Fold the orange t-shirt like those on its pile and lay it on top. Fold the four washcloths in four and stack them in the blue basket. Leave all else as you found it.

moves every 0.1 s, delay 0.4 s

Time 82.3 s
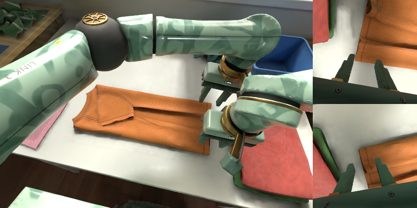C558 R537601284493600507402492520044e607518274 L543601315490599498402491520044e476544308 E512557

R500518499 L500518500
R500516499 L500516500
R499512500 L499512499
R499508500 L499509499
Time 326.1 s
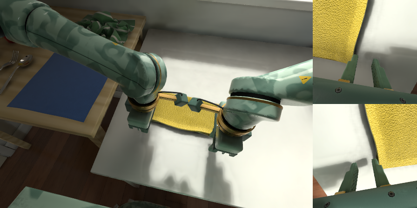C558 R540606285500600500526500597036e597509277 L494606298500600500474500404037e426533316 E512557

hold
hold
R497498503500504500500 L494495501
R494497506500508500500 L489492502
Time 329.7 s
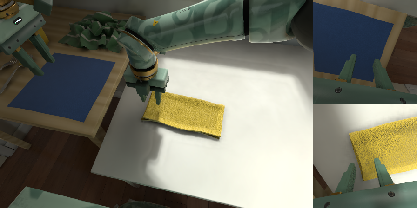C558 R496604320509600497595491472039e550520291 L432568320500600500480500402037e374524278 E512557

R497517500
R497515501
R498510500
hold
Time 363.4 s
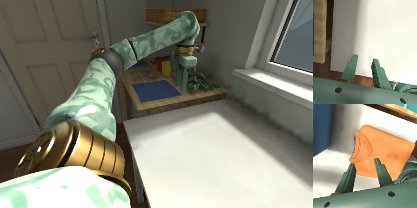C532 R591574205500600500437500422039e583524133 L525567389500600500536500407031e463535359 E569531

B500506500
R499500500 B500511500
B500515500
B500519500
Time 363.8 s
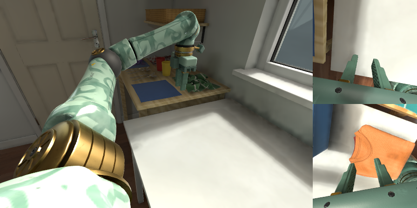C532 R591574205500600500437500422039e583523133 L525567389500600500536500407031e463535359 E569531

B500523500
B500527500
B500531499
B500535499
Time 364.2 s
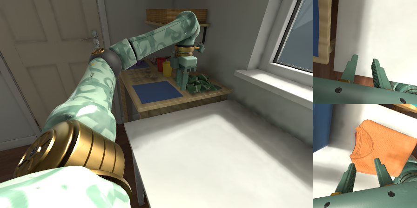C532 R591574205500600500437500422039e584524132 L525567389500600500535500407031e464535358 E569531

B500539500
B500542500
B500545500
B500549500
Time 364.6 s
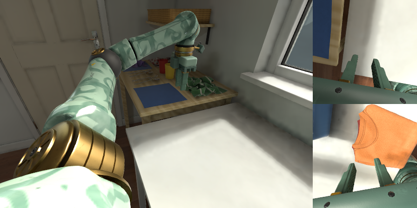C532 R591574205500600500437500422039e584524132 L525567389500600500535500407031e464535357 E569531

B499551500
B499554499
B500557499
B500559500
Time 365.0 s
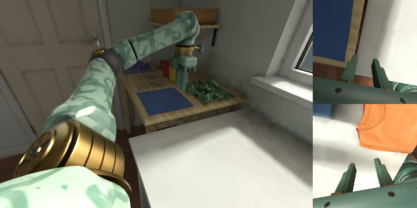C532 R591574205500600500437500422039e584524131 L525567389500600500535500407031e464535357 E569531

B500560500
B500562500
B500564499
B500565499
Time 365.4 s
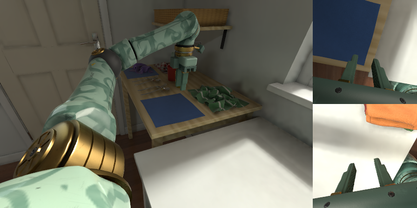C532 R591574205500600500437500422039e584524130 L526567389500600500535500407031e464535356 E569531

B500565500
B500565500
B500566500
B500566499
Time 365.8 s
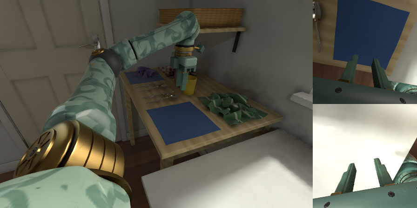C532 R591574205500600500437500422039e583524133 L525567389500600500535500407031e463535359 E569531

B499566500
B499565500
B500564500
B500562499
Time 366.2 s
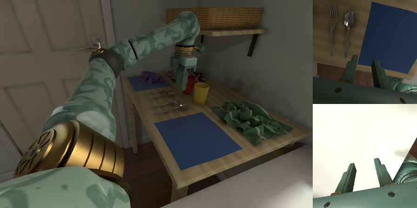C532 R591574205500600500437500422039e584524130 L525567389500600500535500407031e465535356 E569531

B500562499
B500560500
B500558500
B500556500
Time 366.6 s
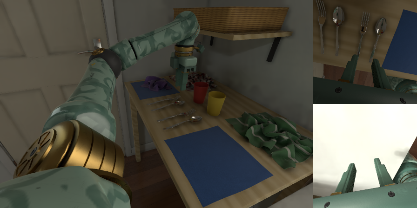C532 R591574205500600500437500422039e583524133 L525567389500600500535500407031e463535359 E569531

B500554499
B500550499
B500546500
B500543500
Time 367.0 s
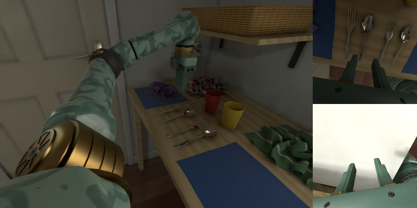C532 R591574205500600500437500422039e584524130 L525567389500600500535500407031e464535356 E569531

B500540500
B500537500
B500533500
B499529500
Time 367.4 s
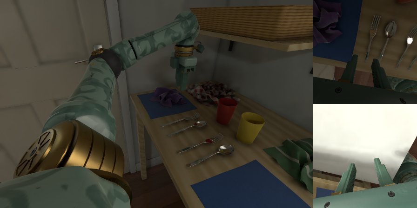C532 R591574205500600500437500422039e584524131 L526567389500600500535500407031e464535357 E569531

B499525500
B500521500
B500517499
B500513500
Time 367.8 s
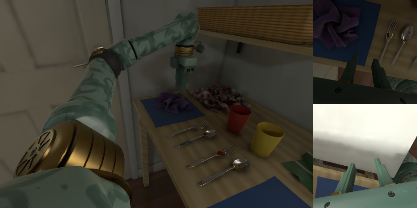C532 R591574205500600500437500422039e583524133 L525567389500600500535500406031e463535359 E569531

B500508500
hold
hold
hold
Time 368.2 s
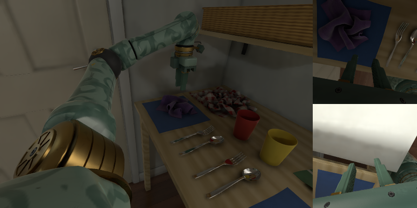C532 R591574205500600500437500422039e583524133 L525567389500600500535500406031e463535359 E569531

hold
hold
L500500502500504500500
L501500505499508500500
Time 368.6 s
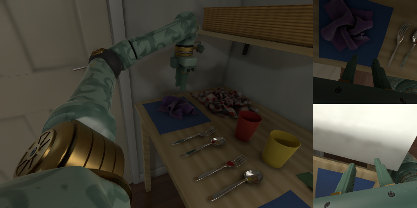C532 R591574205500600500437500422039e583524133 L525567389500600500535500407031e463535359 E569531

L501502507499511500500
L501505507499513500500
L501508507498515500500
L502510507498516499500
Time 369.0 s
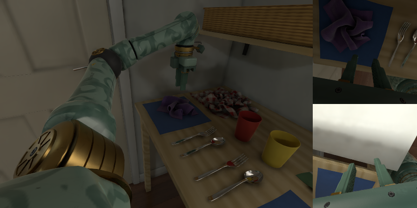C532 R591574205500600500437500422039e583524133 L526567390500600500532500405031e463535359 E569531

L502513507499516499500
L501516506499517500500
L500520505498518500500
L501522505498518500497
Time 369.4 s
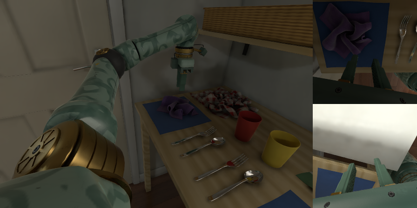C532 R591574205500600500437500422039e583524133 L526570393499600497512498401031e466535359 E569531

L500523504499517500500
L500523502499516499500
L499522501499514499500
L499521501499512500500
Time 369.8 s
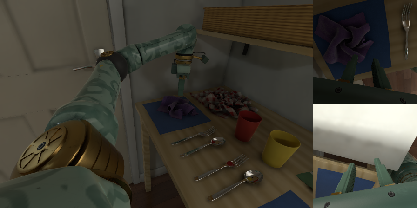C532 R591574205500600500437500422039e583524133 L527578396499600495486495401031e468537360 E569531

L500523500499508500500
L500522500
L499514500
L499504500
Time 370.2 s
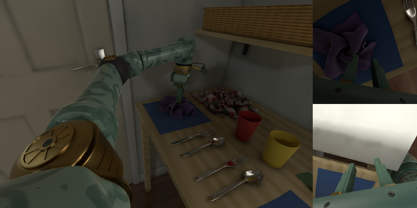C532 R591574205500600500437500422039e583524133 L527588397498600494464494407028e468540360 E569531

hold
hold
hold
hold
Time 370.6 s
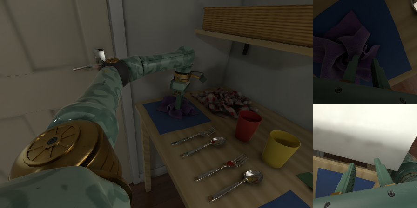C532 R591574205500600500437500422039e583524133 L527595397497600493460493409028e468542360 E569531

L499505498
L498511497
L498514497
L498512498500500500494
L499507499
L500502501500500500492
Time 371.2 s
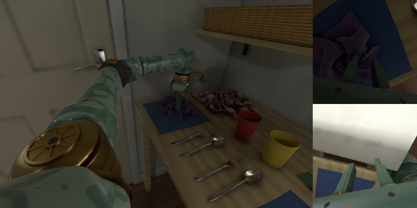C532 R591574205500600500437500422039e583524133 L527598396497600493460493409028e468543360 E569531

hold
L500499501500500500493
L500499501500500500494
L501500502500500500495
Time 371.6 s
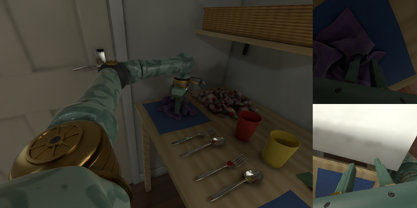C532 R591574205500600500437500422039e583524133 L527601396497600493460493409013e467544360 E569531

hold
L500499501
hold
L500499500
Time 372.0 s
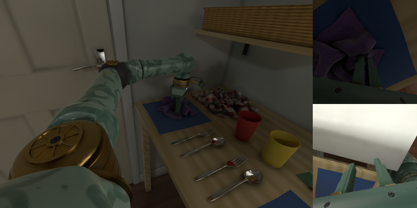C532 R591574205500600500437500422039e583524133 L527601397497600493460493409005e468544360 E569531

hold
hold
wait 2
L499499498500500500513
L498499496500500500527
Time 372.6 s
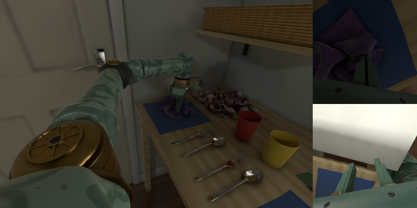C532 R591574205500600500437500422039e583524133 L527601397497600493460493409003e469544360 E569531

L497499495
L498499496
L499500498
L499502499
L499505499
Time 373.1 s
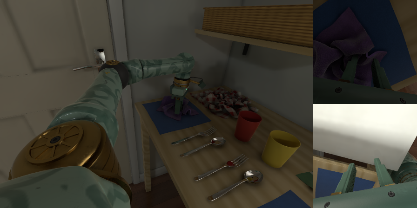C532 R591574205500600500437500422039e583524133 L527601396497600493460493409030e468544360 E569531

L499506500
L499506500
L500506500500500500495
L500504500
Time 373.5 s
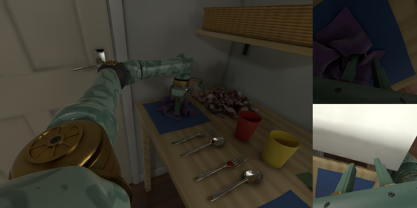C532 R591574205500600500437500422039e583524133 L527602395497600493460493409030e467544360 E569531

L500502501500500500491
L500502501
L500502502500500500493
hold
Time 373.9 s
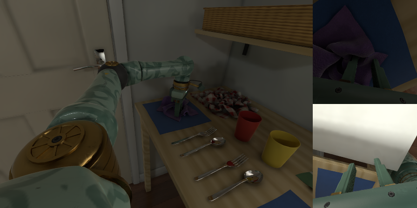C532 R591574205500600500437500422039e583524133 L527604396497600494460493409025e467544360 E569531

L500501501500500500494
L500501502500500500494
L500501502
L500501502
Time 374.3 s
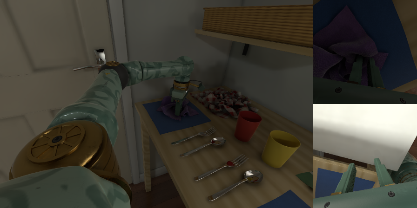C532 R591574205500600500437500422039e583524133 L527604396497600494460493409012e467544360 E569531

hold
L500501501
hold
hold
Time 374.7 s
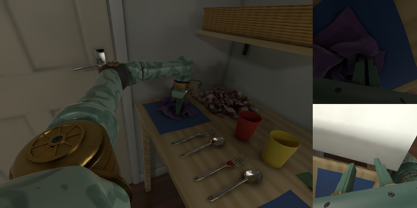C532 R591574205500600500437500422039e583524133 L527604397497600494460493409005e468544360 E569531

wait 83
L500494501501500499500
L500485502502500499500
L499478502503500499500
L499474502504500498500
L499472502505500498500
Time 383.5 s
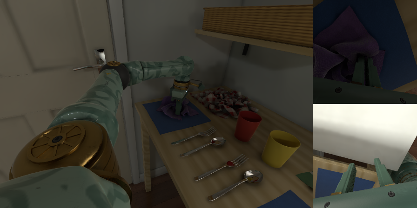C532 R591574205500600500437500422039e583524133 L527603397498600494460494409005e468544360 E569531

L499469502505500498500
L498467503505500498500
L498465503505500498500
L498464503505500498500e497491500
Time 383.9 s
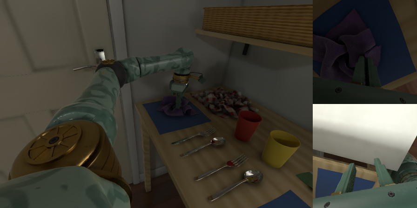C532 R591574205500600500437500422039e583524133 L527593398500600500460500408005e465542360 E569531

L499463503506500498500e498491500
L499462503506500497500e499492500
L499462503506500497500e502492499
L499461503506500498500e503491499
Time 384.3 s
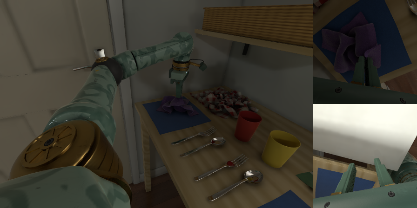C532 R591574205500600500437500422039e583524133 L527580399503600507460507409005e463541360 E569531

L499460502506500498500e504489498
L499462500506500498500
L499462499506500497500
L499464498506500497500
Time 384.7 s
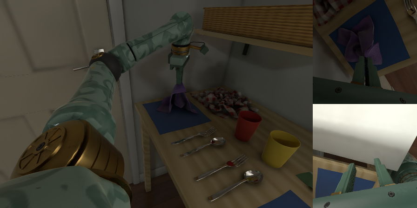C532 R591574205500600500437500422039e583524133 L526564401507599515461517410005e463537359 E569531

L498465497506500498500
L498467497506500498500
L498468496506500498500
L498470496505500498500
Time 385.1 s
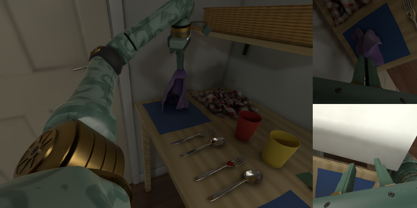C532 R591574205500600500437500422039e583524133 L526548401511596524462526411005e464533359 E569531

L499473496505500498500
L499477497504500498500
L498481497503500498500
L499488498502500499500
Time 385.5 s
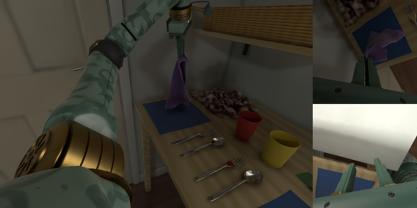C532 R591574205500600500437500422039e583524133 L525534399514594532463535414005e465528358 E569531

L499496499
hold
hold
hold
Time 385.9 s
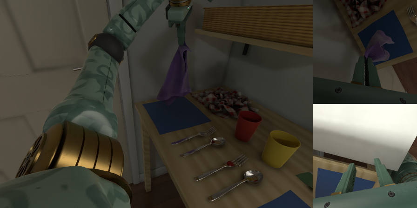C532 R591574205500600500437500422039e583524133 L524525398517591537464540416004e466524357 E569531

hold
hold
hold
hold
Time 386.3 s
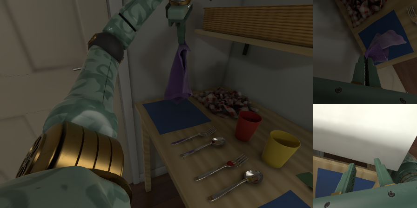C532 R591574205500600500437500422039e583524133 L524524398516591537464541416004e466524357 E569531

hold
hold
hold
hold
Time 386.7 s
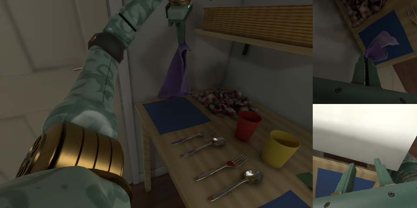C532 R591574205500600500437500422039e583524133 L524525398516591537464541416004e466524357 E569531

hold
hold
hold
hold
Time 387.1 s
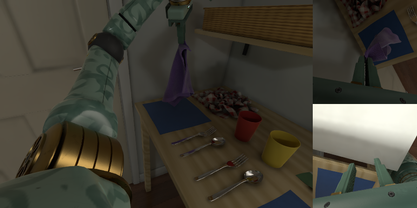C532 R591574205500600500437500422039e583524133 L524525398516591537464541416004e466524357 E569531

hold
hold
hold
hold
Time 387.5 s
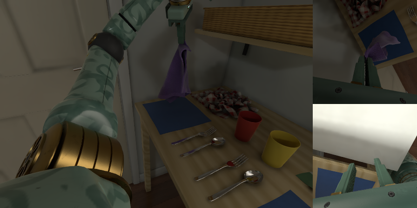C532 R591574205500600500437500422039e583524133 L524525398516591537464541416004e466524357 E569531

hold
hold
hold
hold
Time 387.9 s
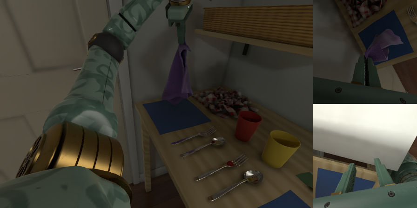C532 R591574205500600500437500422039e583524133 L524525398516591537464541416004e466524357 E569531

hold
hold
hold
hold
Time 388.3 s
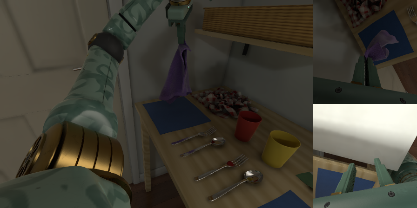C532 R591574205500600500437500422039e583524133 L524525398516591537464541416004e466524357 E569531

hold
hold
hold
hold
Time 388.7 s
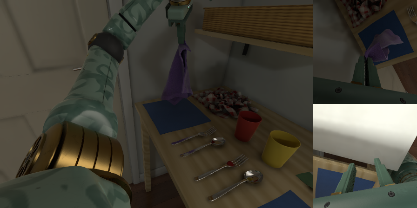C532 R591574205500600500437500422039e583524133 L524525398516591537464541416004e466524357 E569531

hold
hold
hold
hold
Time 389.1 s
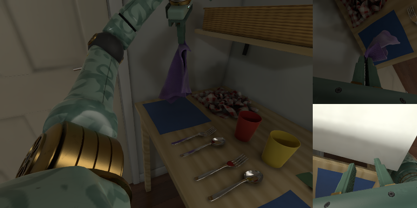C532 R591574205500600500437500422039e583524133 L524525398516591537464541416004e466524357 E569531

hold
hold
hold
hold
